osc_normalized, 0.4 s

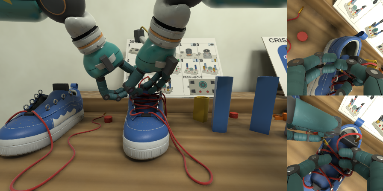R 518 0 109, 63 24 -74, 57 -79 24, 12, tips 0 -15 130, 12 14 131, -12 14 131. L 545 50 102, 55 -36 -75, 26 -78 56, 0, tips 0 7 129, 12 -6 130, -12 -6 130. Base. Head 0 10. Camera 187 0 158, 98 0 -17, 0 -100 0

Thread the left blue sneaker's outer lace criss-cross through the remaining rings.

[0.000, 0.000, 0.000, 0.000, 0.000, 0.000, 0.80, 0.000, 0.000, 0.000, 0.000, 0.000, 0.000, 0.000, 0.000, 0.000, 0.008, 0.019, 0.002, 0.000, 0.000, 0.000, 1.00, 0.000, -0.005, -0.007, 0.000, 0.000, 0.000, 0.000, 0.000, 0.000, 0.000, 0.000, 0.000, 0.000, 0.000]
